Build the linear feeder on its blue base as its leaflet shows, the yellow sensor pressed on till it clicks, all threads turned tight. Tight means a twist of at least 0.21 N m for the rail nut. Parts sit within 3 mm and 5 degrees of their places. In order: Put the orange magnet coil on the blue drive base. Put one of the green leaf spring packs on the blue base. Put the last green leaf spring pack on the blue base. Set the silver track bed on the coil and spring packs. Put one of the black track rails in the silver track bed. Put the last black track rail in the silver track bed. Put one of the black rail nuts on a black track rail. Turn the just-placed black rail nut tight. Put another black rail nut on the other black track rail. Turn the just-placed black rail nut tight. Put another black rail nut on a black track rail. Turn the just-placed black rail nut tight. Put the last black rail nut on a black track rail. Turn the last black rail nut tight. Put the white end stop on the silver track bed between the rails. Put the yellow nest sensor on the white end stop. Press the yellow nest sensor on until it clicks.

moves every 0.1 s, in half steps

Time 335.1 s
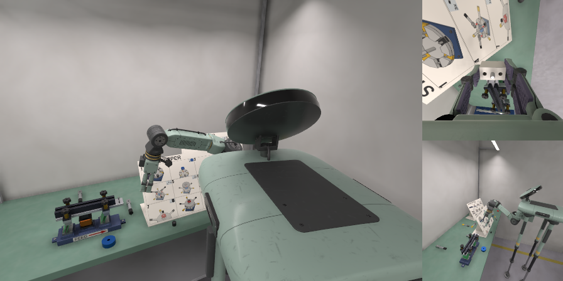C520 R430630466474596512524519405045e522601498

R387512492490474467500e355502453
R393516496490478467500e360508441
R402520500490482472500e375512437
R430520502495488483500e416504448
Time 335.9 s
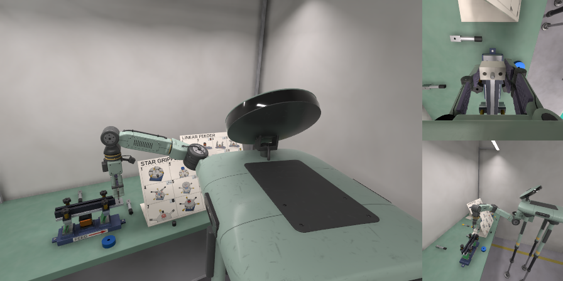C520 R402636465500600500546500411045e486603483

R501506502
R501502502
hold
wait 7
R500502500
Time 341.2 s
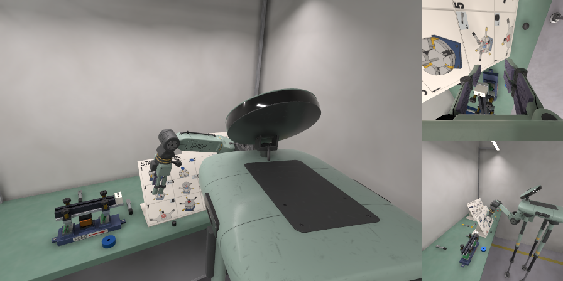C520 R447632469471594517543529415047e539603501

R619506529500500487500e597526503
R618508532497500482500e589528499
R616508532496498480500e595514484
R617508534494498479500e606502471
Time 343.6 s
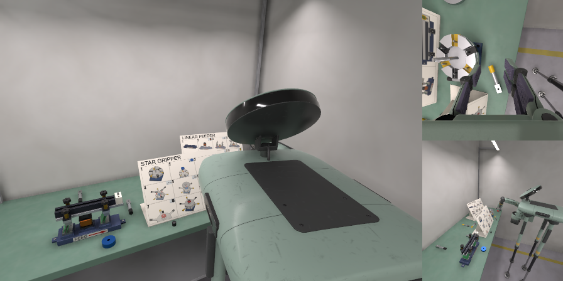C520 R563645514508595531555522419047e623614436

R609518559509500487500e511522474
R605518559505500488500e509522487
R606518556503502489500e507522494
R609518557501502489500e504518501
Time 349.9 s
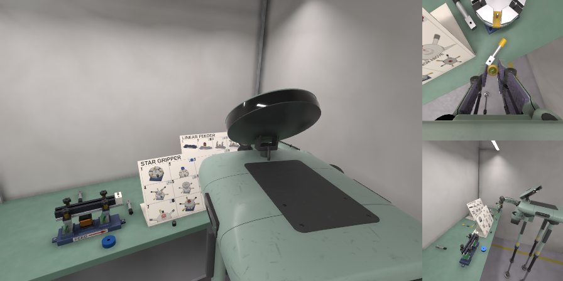C520 R541640499501598520600498504020e616606447

R393484455484464501500e449466576
R388484454488462501500e442466578
R389484458492462502500e436466573
R388484460497464503500e427486591
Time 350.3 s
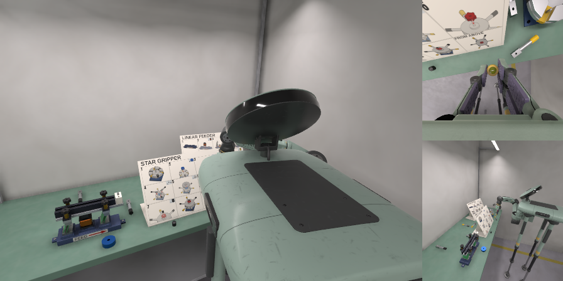C520 R518637490498599511595499530020e604598462

R387484463499464504500e418496595
R387486465504464505500e409506596
R394486467506466507500e409504581
R432492481506480507500
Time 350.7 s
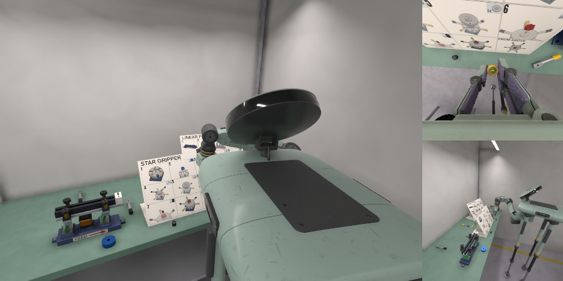C520 R494633482492599512584500554020e586597482

R477496494
hold
R500500500
R491500498500496500500
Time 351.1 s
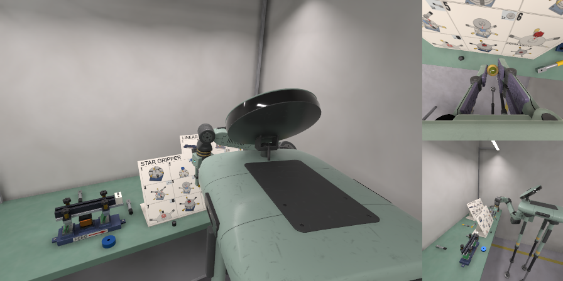C520 R491633482490599513583501556020e584597483

R453494489506486505500e460500526
R410490479511474509500e419506551
R385488471514468512500e394510558
R381486473513468515500e389518554
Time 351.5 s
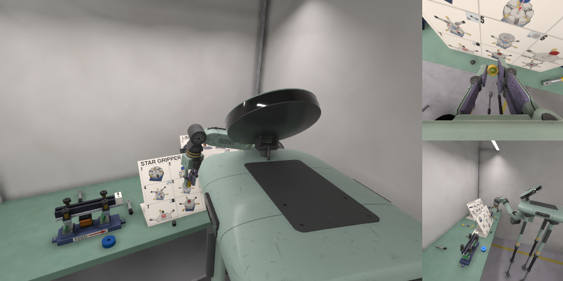C520 R475631478483597517573501569020e569598492

R384486474511470516500e396508537
R384486474508470512500e392510530
R384486476507472510500e387518525
R385488478505474509500e394512515
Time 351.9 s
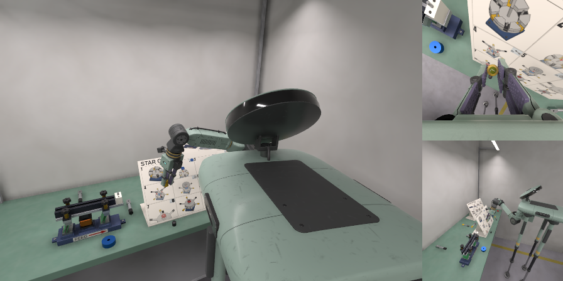C520 R451628473472594518556501583020e545600499

R383490478502476508500e400500500
R383488478502476508500e395510498
R383488478504478505500e384524495
R386492482502480501500e391514484
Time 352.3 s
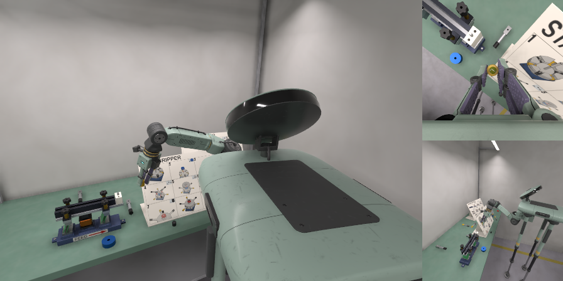C520 R426626468466593514541502591020e521602499

R392494482502484501500e407500473
R404494485502486501500e420496469
R430500489502490501500e445500477
R457506494502494501500e469502486
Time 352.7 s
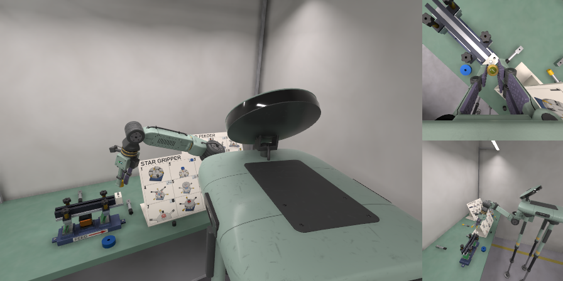C520 R408625465465593511532500595020e503602493

R481510499
R494512502
R501510502
R501508502
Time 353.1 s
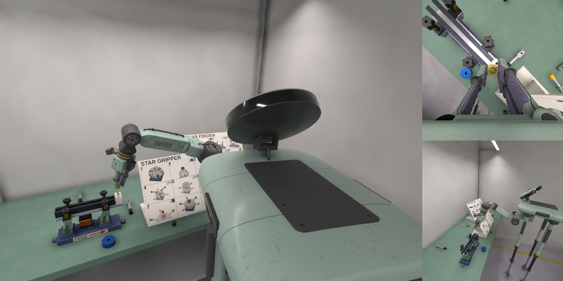C520 R404627464465593512530500595020e502603493

hold
hold
hold
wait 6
R500502500
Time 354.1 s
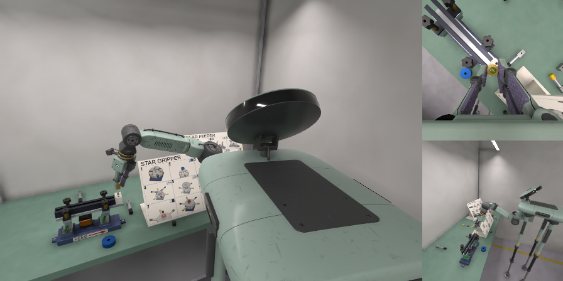C520 R404628464465593512530500595020e502603493

R500504500
R500508500
R498510501
R499512502
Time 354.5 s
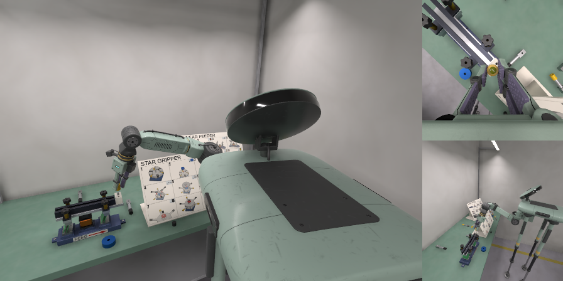C520 R403630465465593512530500595020e502604493

R499512502
R498512501
R498510501
R498510501
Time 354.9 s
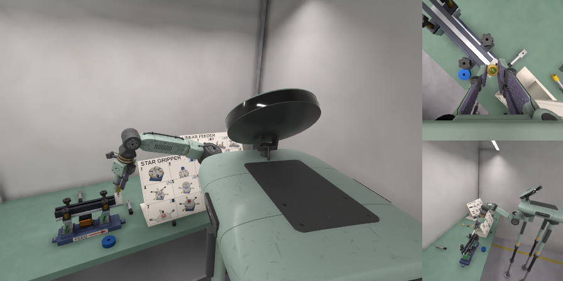C520 R403632465465593512530500595020e502606494

R500510500
R500512500
R500512500
R500510500
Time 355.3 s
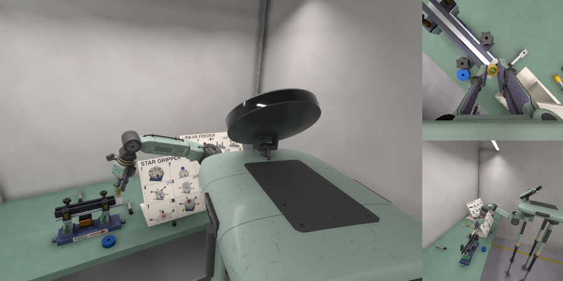C520 R403634465465593512530500595020e502607494

R500506500
hold
hold
hold
R500500500500500500512
